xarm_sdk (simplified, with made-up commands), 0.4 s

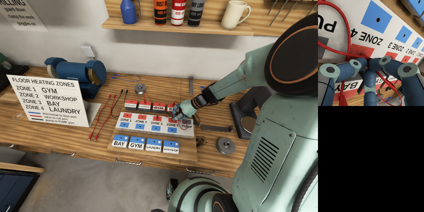R 377 172 101, -8 59 -81, 5 81 58, 4, tips 0 -15 147, 9 0 143, -6 2 141. Base. Camera 40 219 675, 57 7 -82, 13 -99 0
arm.set_servo_cartesian([377.3, 172.2, 101.3, 144.0, -5.4, -179.3])
arm.set_gripper_position(26)
arm.move_thumb(0.0, -15.2, 147.5)
arm.move_index(9.4, -0.2, 143.0)
arm.move_middle(-5.8, 1.7, 140.8)
base.move(0.0, 0.0, 0.0)

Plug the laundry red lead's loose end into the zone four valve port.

arm.set_servo_cartesian([376.3, 170.8, 91.8, 144.2, -5.4, -179.3])
arm.set_gripper_position(33)
arm.move_thumb(0.0, -14.8, 147.3)
arm.move_index(-6.7, -2.3, 134.9)
arm.move_middle(9.7, -4.6, 128.7)
base.move(0.0, 0.2, 0.0)
